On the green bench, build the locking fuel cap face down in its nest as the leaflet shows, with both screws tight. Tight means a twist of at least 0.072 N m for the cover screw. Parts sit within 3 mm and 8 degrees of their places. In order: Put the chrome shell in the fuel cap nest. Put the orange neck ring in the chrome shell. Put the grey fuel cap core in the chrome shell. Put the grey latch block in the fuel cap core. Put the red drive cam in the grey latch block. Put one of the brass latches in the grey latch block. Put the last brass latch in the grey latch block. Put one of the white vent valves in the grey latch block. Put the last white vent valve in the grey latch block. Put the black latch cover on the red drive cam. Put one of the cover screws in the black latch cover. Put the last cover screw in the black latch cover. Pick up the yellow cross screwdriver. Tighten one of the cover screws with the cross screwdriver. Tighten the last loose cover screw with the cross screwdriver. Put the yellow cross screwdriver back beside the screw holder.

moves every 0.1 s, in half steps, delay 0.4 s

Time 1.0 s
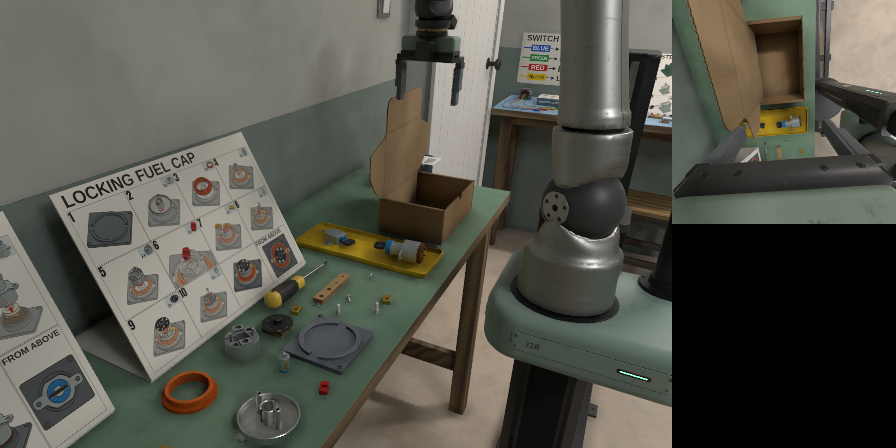C524 R548555530500600500587500451110e586480449

hold
R498500498 B499500500
R497500494 B497500500
R494500487 B493500500
R490500483 B490500500
R488500480 B488500500
R487500478 B487500500
R487500476 B487500500
R489500478 B487500500
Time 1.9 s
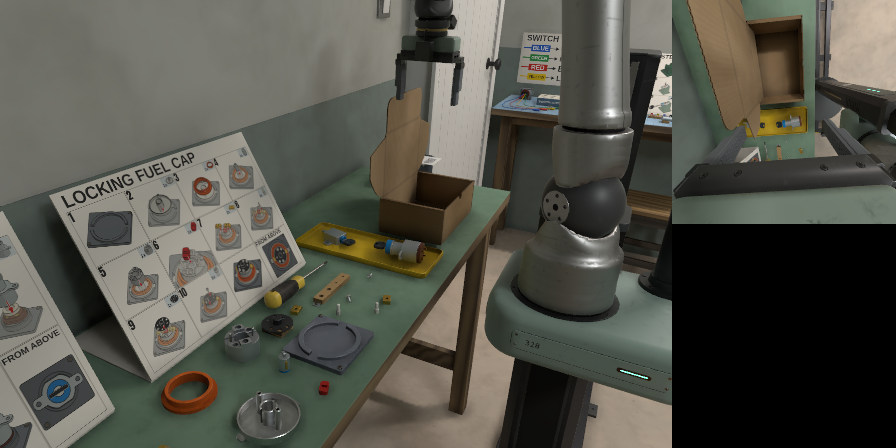C524 R548555529500600500587500451110e587480449

R488500480 B488500500
R490500485 B491500499
R494500487 B494500499
B497500500
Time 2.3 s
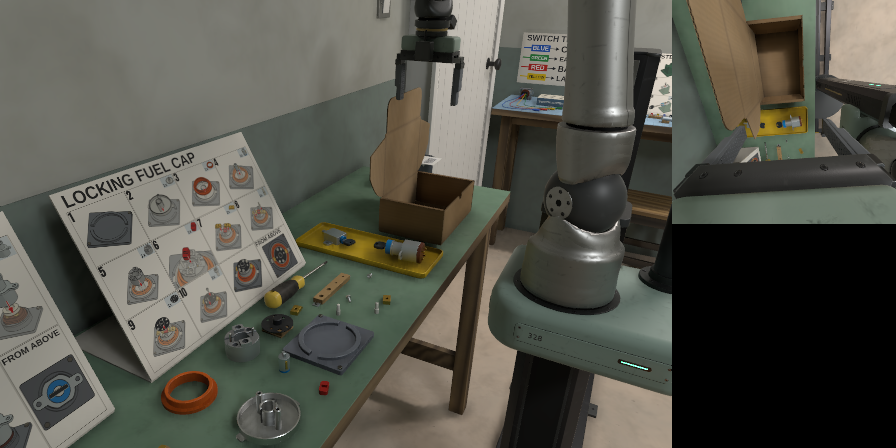C524 R548555530500600500587500451110e591479451

hold
hold
hold
hold
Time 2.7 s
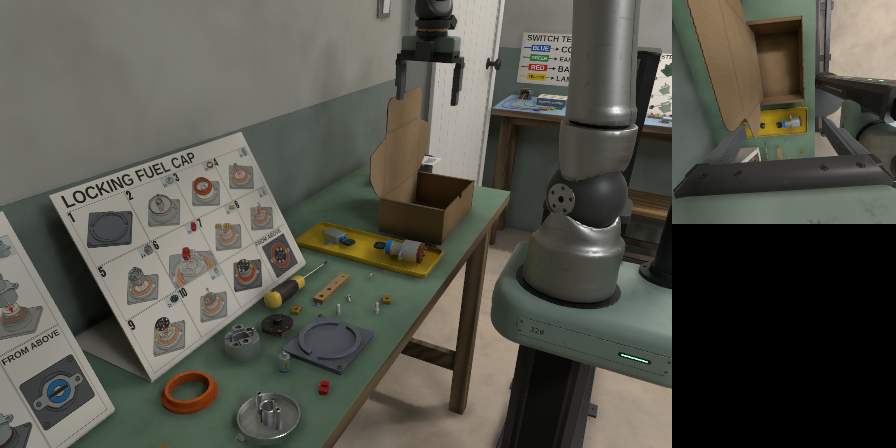C524 R548555530500600500587500451110e593479453

R494500485500500500460
R484500468500502500460
R471504442500504500460
R461506421500504500489
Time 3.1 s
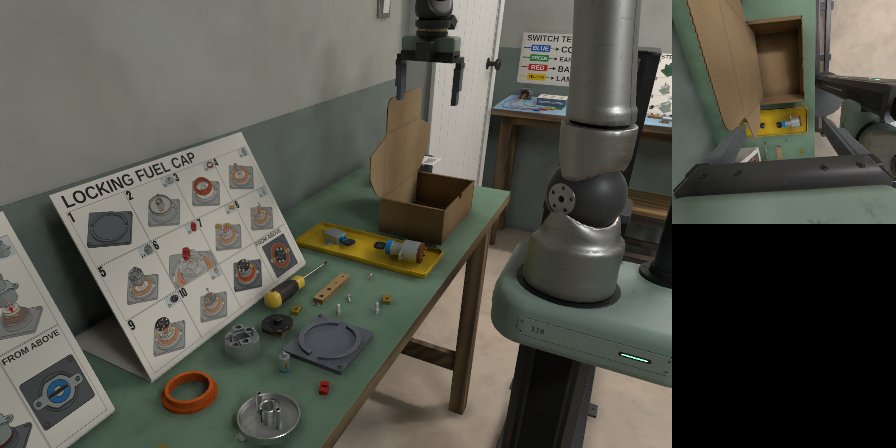C524 R548555530500600500587500451110e593479453

R457512408500506500500
R457520408500506500500
R457528410500506500500
R457534410
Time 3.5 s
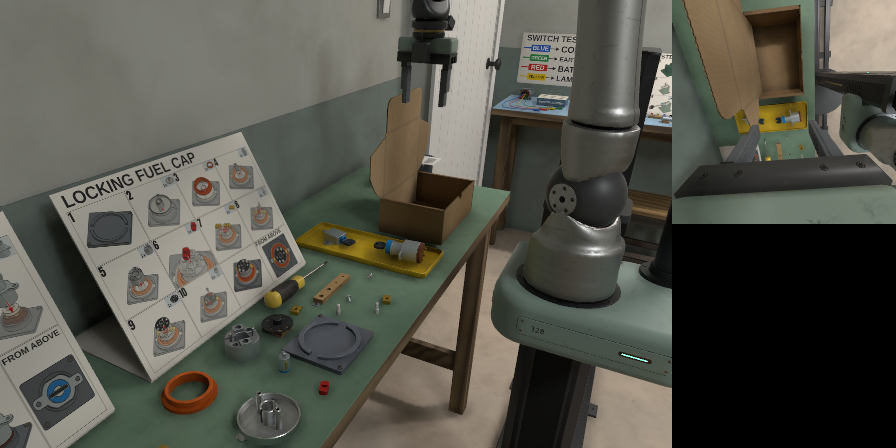C524 R545556523500600500586500450068e595479449

R459538412498504500500
R459540412498506500500
R457542412500506500500
R457542412500506502500
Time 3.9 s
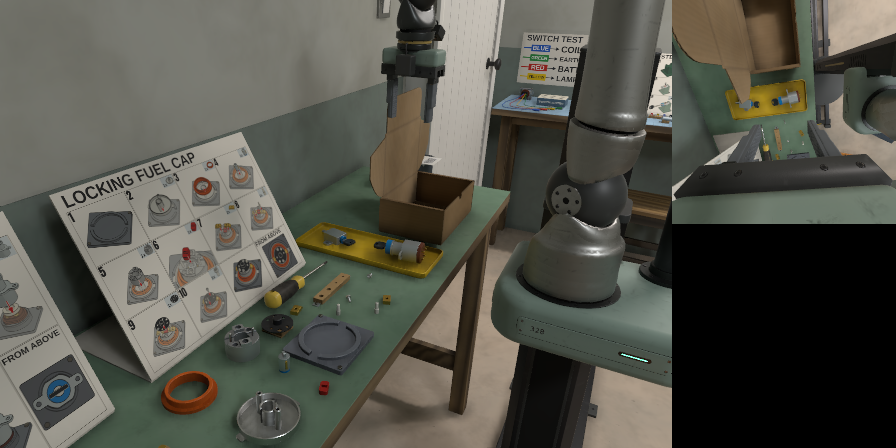C524 R535560503500600501584500446066e598478441

R459542412498506502500
R459540412498504500500
R459540412500504500500
R457540412500506500500
